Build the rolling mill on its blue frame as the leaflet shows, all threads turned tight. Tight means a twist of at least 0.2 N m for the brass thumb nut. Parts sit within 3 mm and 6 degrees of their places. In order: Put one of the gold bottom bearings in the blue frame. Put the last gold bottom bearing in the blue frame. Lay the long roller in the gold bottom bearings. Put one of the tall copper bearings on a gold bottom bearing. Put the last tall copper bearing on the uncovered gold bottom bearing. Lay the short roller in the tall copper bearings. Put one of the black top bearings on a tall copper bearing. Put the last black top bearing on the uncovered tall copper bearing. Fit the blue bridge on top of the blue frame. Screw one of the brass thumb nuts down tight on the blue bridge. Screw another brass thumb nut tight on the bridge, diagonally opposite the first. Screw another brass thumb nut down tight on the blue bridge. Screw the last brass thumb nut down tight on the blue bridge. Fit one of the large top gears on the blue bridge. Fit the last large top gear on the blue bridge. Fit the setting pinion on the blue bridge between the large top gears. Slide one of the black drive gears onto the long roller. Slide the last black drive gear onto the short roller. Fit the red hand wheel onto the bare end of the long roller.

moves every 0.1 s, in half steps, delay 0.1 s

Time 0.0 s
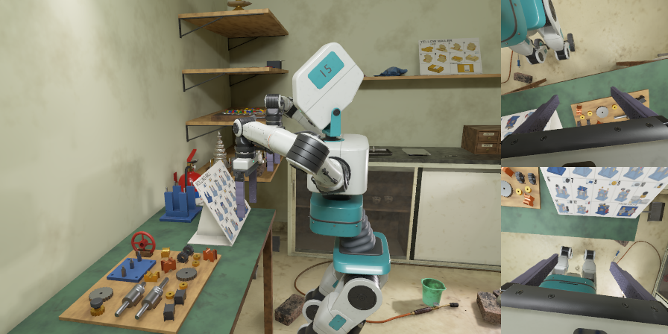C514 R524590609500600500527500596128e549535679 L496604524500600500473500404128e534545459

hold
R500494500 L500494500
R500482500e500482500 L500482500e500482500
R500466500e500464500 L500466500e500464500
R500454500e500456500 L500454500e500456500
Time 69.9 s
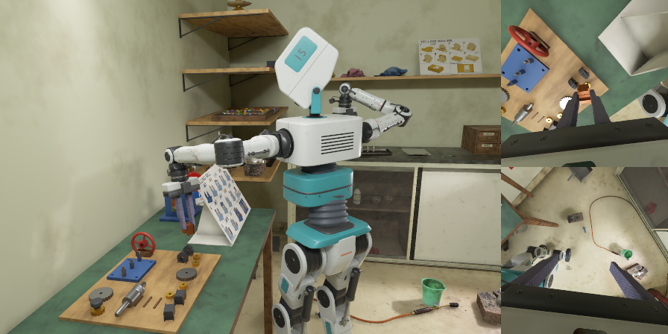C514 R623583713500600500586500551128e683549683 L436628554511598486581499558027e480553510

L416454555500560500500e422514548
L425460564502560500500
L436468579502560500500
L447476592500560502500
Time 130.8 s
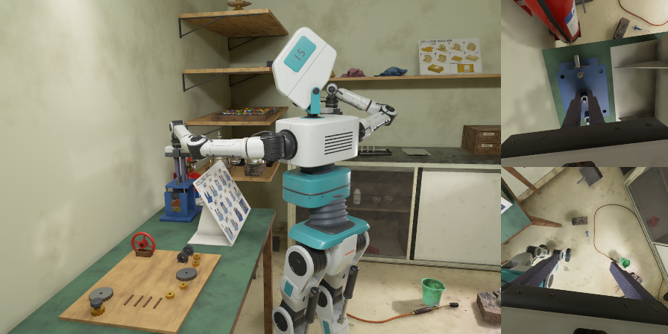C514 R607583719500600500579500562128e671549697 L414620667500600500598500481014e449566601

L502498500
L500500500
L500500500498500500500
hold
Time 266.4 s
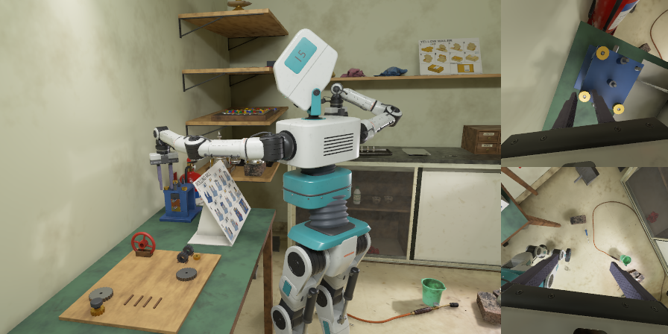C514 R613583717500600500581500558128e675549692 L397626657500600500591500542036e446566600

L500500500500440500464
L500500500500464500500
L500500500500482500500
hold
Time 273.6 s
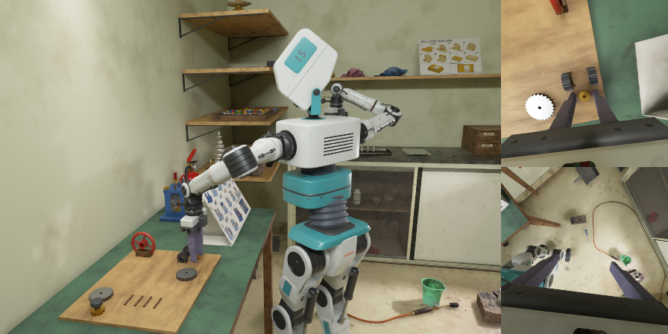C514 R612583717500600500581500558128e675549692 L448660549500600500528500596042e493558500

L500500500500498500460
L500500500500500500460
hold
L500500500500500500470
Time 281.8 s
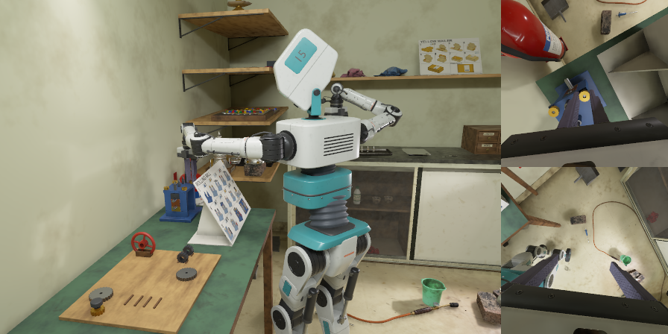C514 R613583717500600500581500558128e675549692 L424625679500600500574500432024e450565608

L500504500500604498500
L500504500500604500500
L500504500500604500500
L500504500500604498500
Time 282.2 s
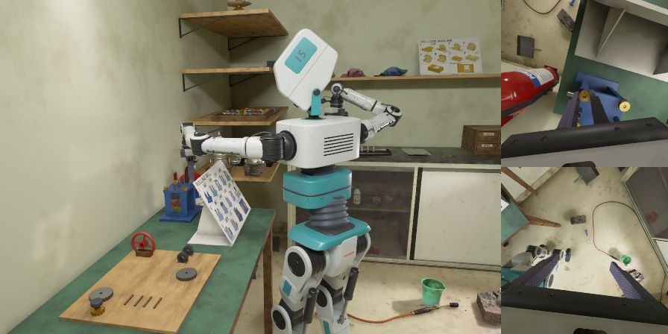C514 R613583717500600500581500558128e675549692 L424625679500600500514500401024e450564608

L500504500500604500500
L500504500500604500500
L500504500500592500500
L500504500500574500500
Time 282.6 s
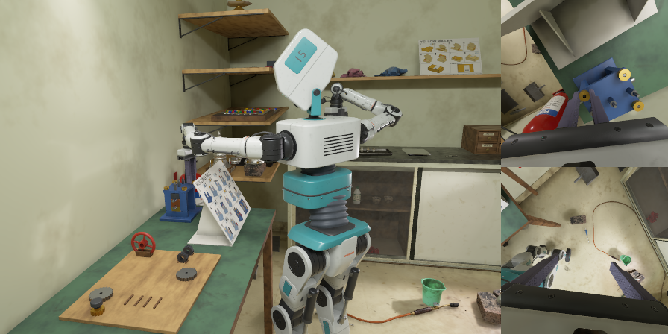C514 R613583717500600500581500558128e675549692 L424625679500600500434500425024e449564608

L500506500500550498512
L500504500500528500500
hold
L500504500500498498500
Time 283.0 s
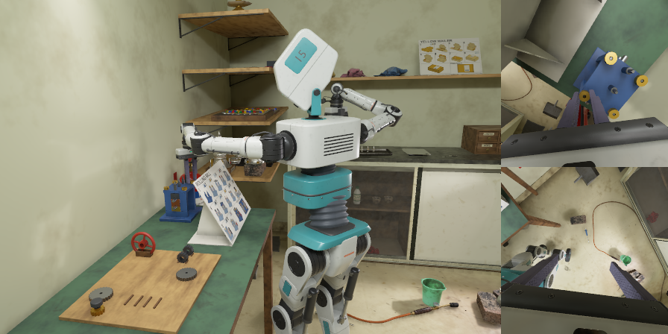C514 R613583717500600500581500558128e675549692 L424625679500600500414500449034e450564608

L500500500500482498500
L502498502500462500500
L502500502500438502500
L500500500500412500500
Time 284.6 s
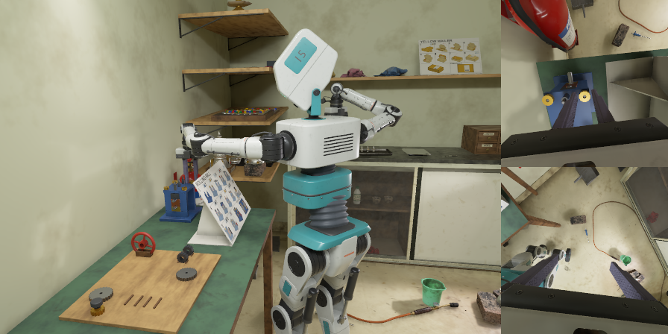C514 R612583717500600500581500558128e675549692 L424625679500600500600500495036e450565609

L500500500500390500500
L500500500500390500500
L500500500498392500500
L500500500498392500500
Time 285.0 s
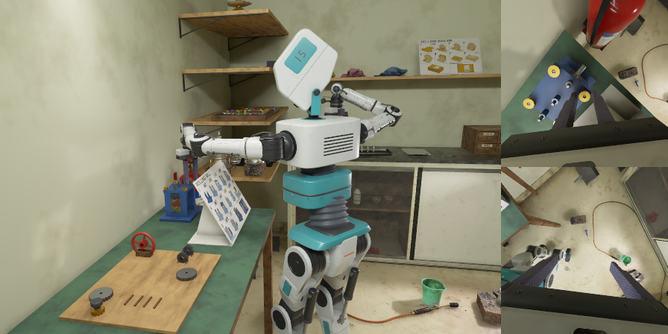C514 R612583717500600500581500558128e675549692 L424625679501600500563499578036e450566609

L500500500500390500500
L500500500500390502500
L500498500498392502500
L502498500498392500500
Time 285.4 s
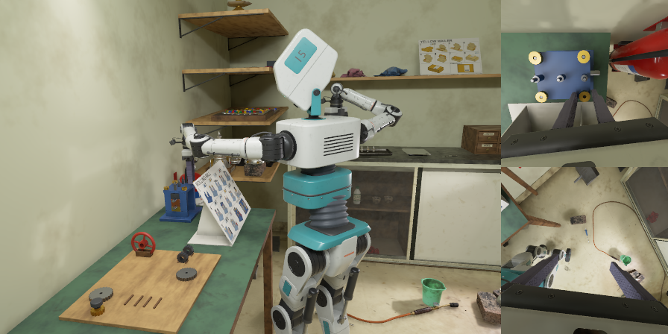C514 R612583717500600500581500558128e675549692 L424625679500600500485500599036e450566609

L500500500500390500500
L498500500500390500500
L500500500500404500500
L500500500500426500500
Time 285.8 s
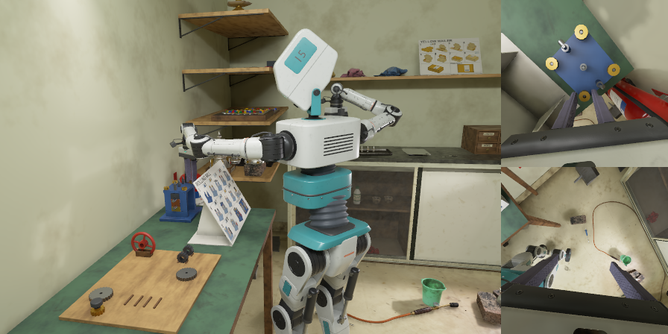C514 R612583717500600500581500558128e675549692 L424625679501600500417500556036e450567609

L500500500500450500464
L500500500500474500500
L500500500500490500500
hold
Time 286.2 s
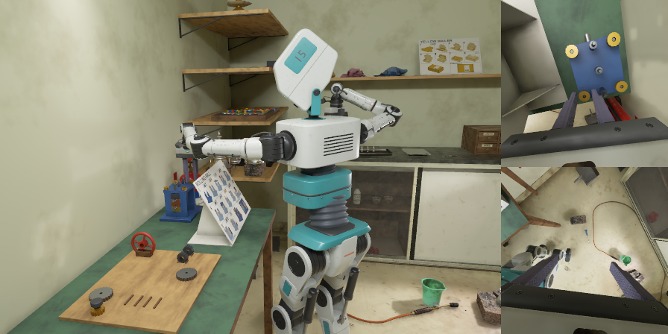C514 R612583717500600500581500558128e675549692 L424625679500600500404500527032e450567609

hold
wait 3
L500500500500502500500
L500500500500506500500
L500500500500518500500
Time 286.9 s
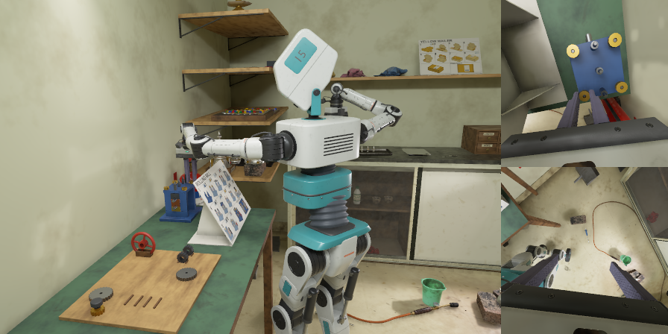C514 R612583717500600500581500558128e675549692 L424625679500600500404500527024e450567609

L500500500500538500500
L500500500500564500500
L500500500500588500500
L500500500500604500500
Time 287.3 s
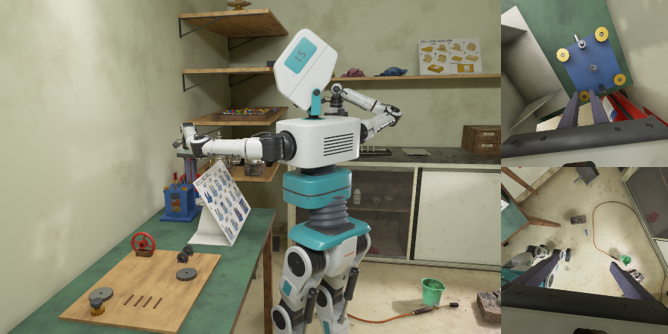C514 R612583717500600500581500558128e675549692 L424625679500600500421500561024e450567609

L500500500500608500500
L500500500500608500500
L500500500500610500500
L500500500500610498500
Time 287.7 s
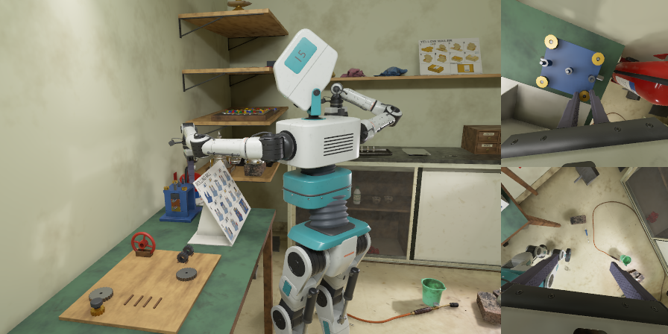C514 R612583717500600500581500558128e675549692 L424625679500600500491500600024e450566609

L500500500500610498500
L500500500502610500500
L500500500502610500500
L500500500500608498500
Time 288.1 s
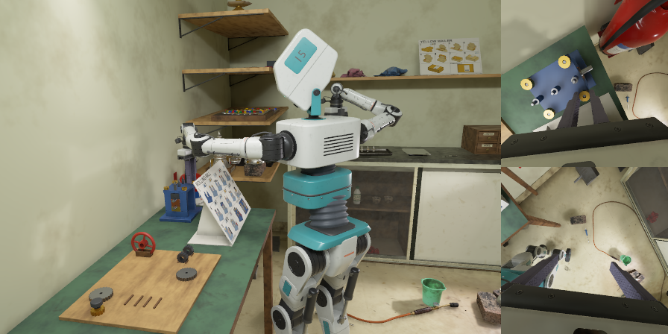C514 R612583717500600500581500558128e675549692 L424625679500600500560500580024e450566609

L500500502500608498500
L500500502500610498500
L500500502502610498500
L500500500502610498500
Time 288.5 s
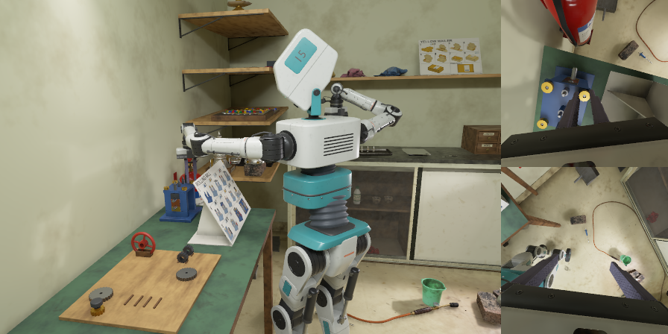C514 R612583717500600500581500558128e675549692 L424625679500600500600500499024e450565609

L500500500500610498500
L500500500500608498500
L500500502500608498500
L500500502500610498500
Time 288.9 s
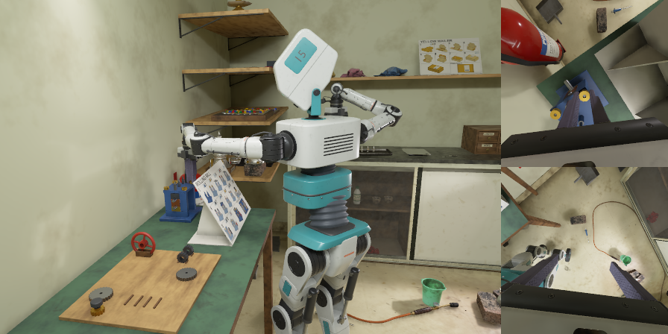C514 R613583717500600500581500558128e675549692 L424625679500600500566500425024e450564608

L500500500500610500500
L500500500500610500500
L500500500500610500500
L500500500500610500500
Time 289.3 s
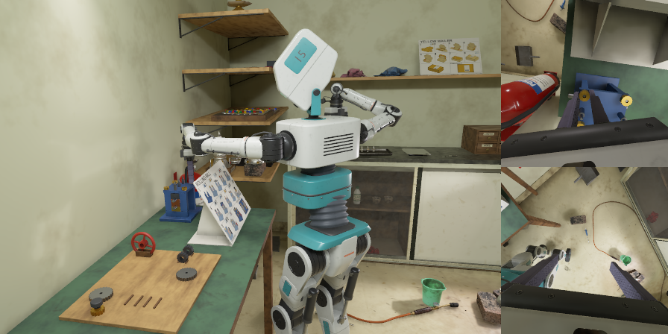C514 R612583717500600500581500558128e675549692 L424625679500600500499500400024e450564608

L500500500500608498500
L500500500500596498500
L500500500500576500500
L500500500502550500512
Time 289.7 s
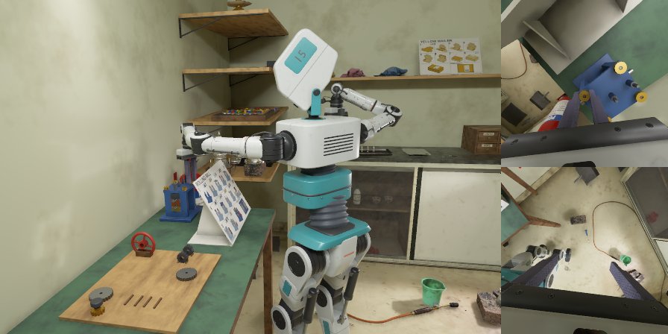C514 R612583717500600500581500558128e675549692 L424625679500600500423500436024e450564609

L500500500500526500500
hold
L500500500500498500500
L500500500500480500500
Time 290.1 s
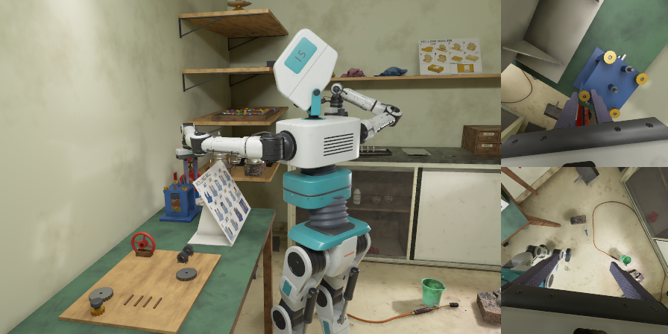C514 R612583717500600500581500558128e675549692 L424625679500600500413500450036e450564609

L500500500500460500500
L500502500500438500500
L500502500500412500500
L500500500500396500500
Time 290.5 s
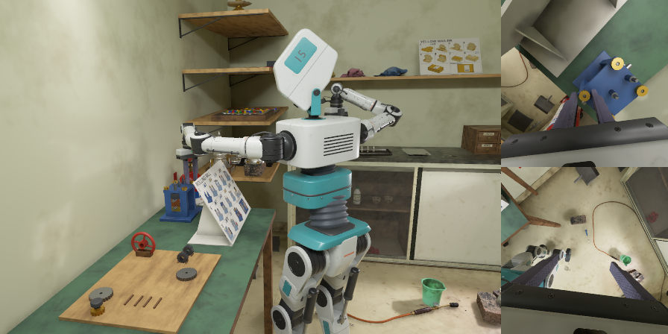C514 R612583717500600500581500558128e675549692 L424625679500600500438500422036e450564609

L500500500500392500500
L500500500500390500500
L500500500500390500500
L500500500500390500500
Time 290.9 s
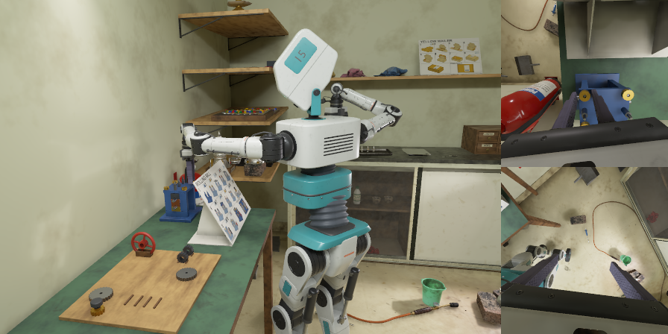C514 R612583717500600500581500558128e675549692 L424625679501600500516500401036e450564609

L500500500500392500500
L500500500500392500500
L500500500498390500500
L500500500498390500500
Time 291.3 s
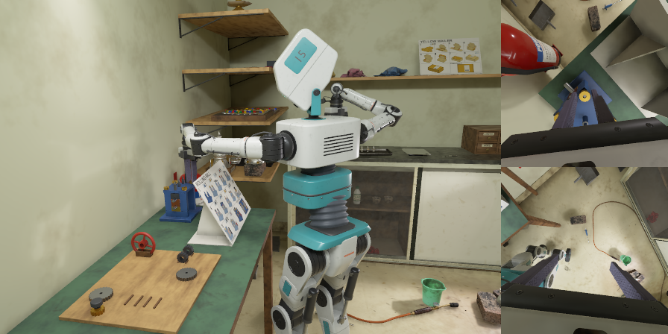C514 R612583717500600500581500558128e675549692 L424625679501600500578500437036e450565608

L500500500500392502500
L500500500500392502500
L500500500500390500500
L500500500500390500500
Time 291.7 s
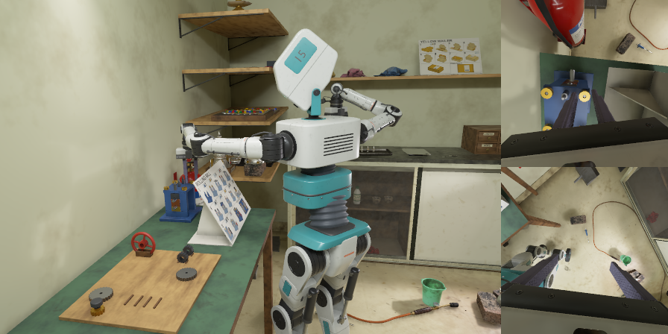C514 R612583717500600500581500558128e675549692 L424625679500600500599500515036e450565609

L500500500500390500500
L500500500500392500500
L500500500498392500500
L500500500498390500500
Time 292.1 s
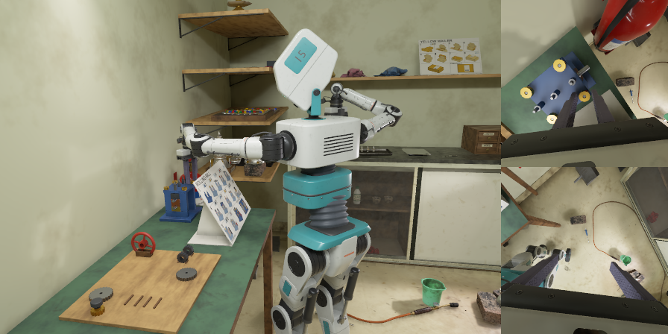C514 R612583717500600500581500558128e675549692 L424625679501600500546499589036e450566609

L502500500500390502500
L500500500500390502500
L500500500500392500500
L500500500498392500500
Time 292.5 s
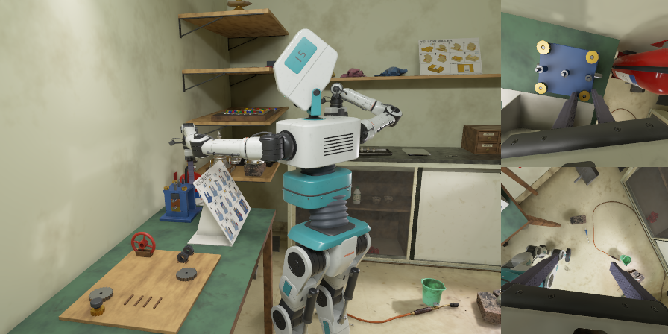C514 R612583717500600500581500558128e675549692 L424625679500600500465500594036e450567609

L500500500498390500500
L500500500500402500500
L500500500500426500500
L500500500500452500464
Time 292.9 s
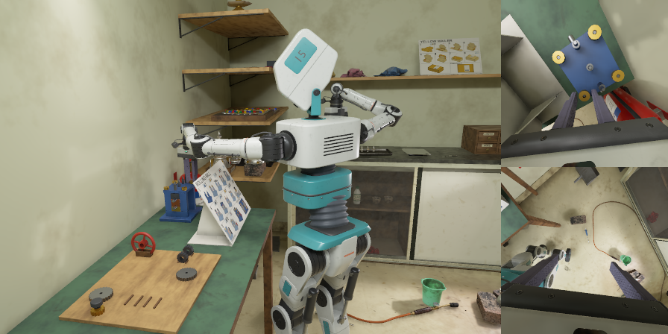C514 R612583717500600500581500558128e675549692 L424625679500600500410500543036e450567609

L500500500500474500500
L500500500500490500500
L500500500
L500500500500500500500
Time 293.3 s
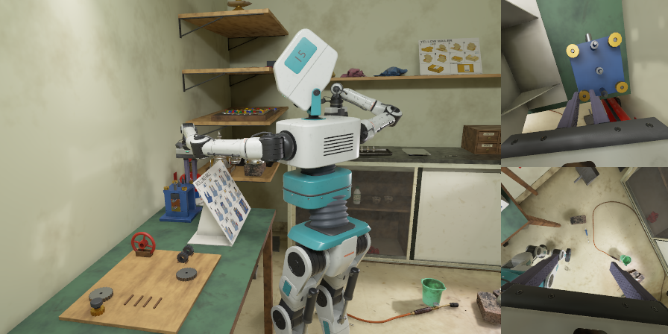C514 R612583717500600500581500558128e675549692 L424625679500600500404500527024e450567609

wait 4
L500500500500502500500
L500500500500506500500
L500500500500518500500
L500500500500538500500
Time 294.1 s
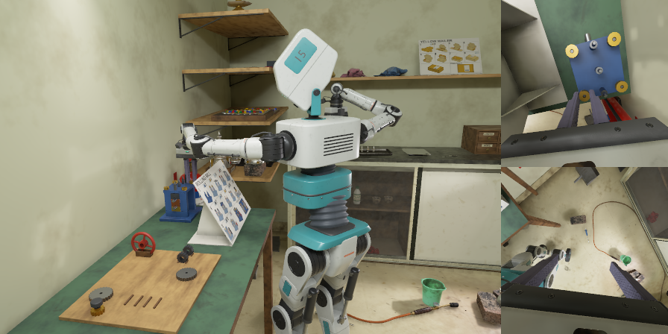C514 R612583717500600500581500558128e675549692 L424625679500600500405500530024e450567609

L500500500500564500500
L500500500500588500500
L500500500500604500500
L500500500500608500500
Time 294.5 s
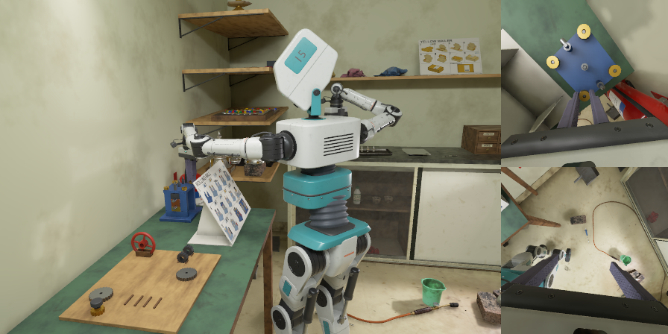C514 R612583717500600500581500558128e675549692 L424625679500600500443500582024e450567609

L500500500500610498500
L500500500500610498500
L498500500502610500500
L498500500502610500500
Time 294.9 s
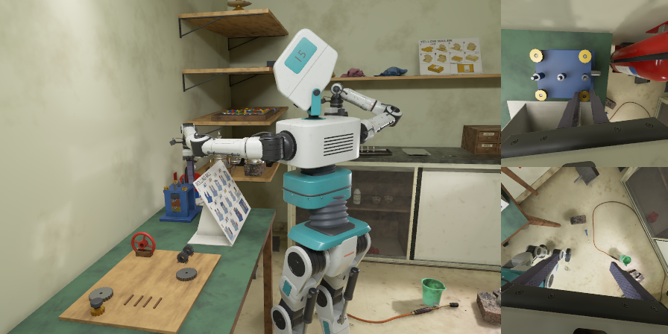C514 R612583717500600500581500558128e675549692 L424625679500600500523500597024e450566609

L498500500502608500500
L500500502502608498500
L500500502500610498500
L500500502502610498500
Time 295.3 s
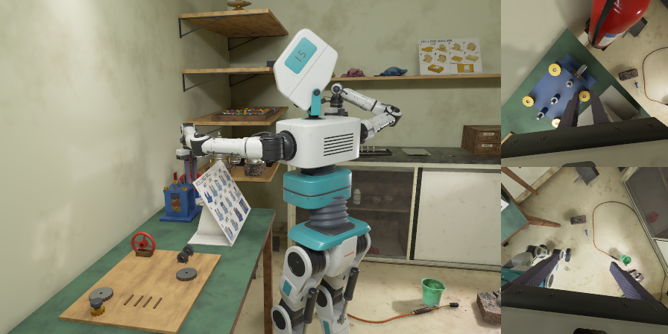C514 R612583717500600500581500558128e675549692 L424625679500600499587500549024e450565609

L500500502502610498500
L500500502500610498500
L500500502500608498500
L500500502502608498500
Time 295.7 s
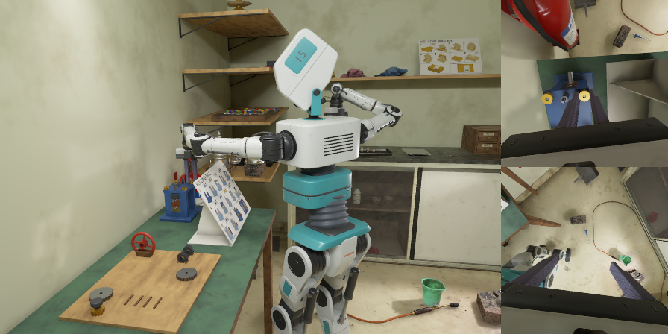C514 R613583717500600500581500558128e675549692 L424625679500600500598500478024e450565609

L500500502502610498500
L500500502500610498500
L500500502500610500500
L500500502500610500500
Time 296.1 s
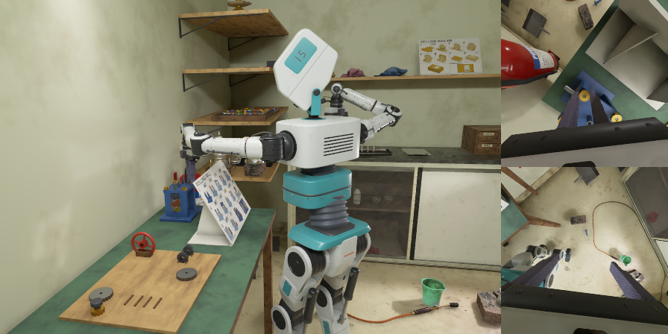C514 R612583717500600500581500558128e675549692 L424625679500600500540500408024e450564608

L500500500500610498500
L502500500500610498500
L502500500500610500500
L502500500500610500500
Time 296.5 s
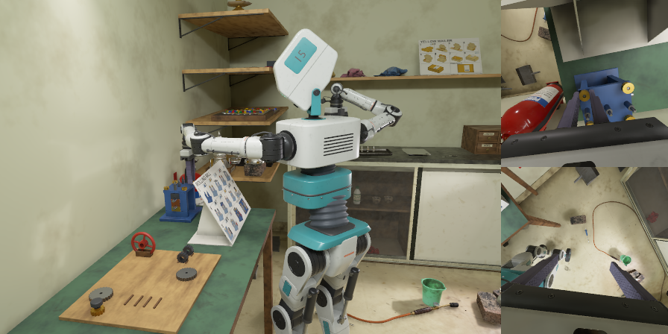C514 R612583717500600500581500558128e675549692 L424625679500600500458500409024e450564609

L500500500500596498500
L500500500500574498500
L500500500500550500512
L500500500500526500500
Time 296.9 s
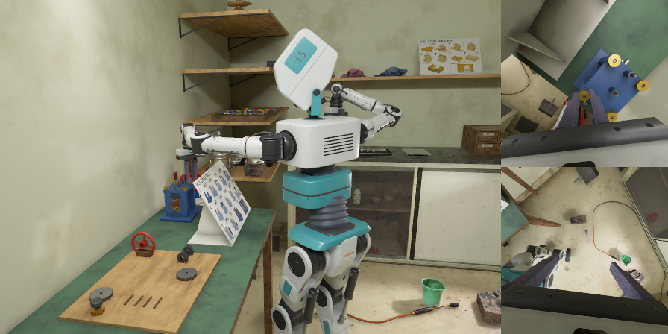C514 R612583717500600500581500558128e675549692 L424625679500600500415500447024e450564609

hold
L500500500500498500500
L500500500500482500500
L500500500500460500500
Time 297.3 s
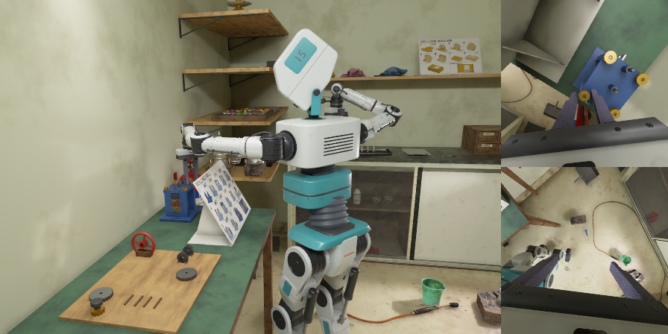C514 R612583717500600500581500558128e675549692 L424625679500600500415500448036e450564609

L500500500500438500500
L500500500500418500500
L500500500500406500500
L500500500500402500500
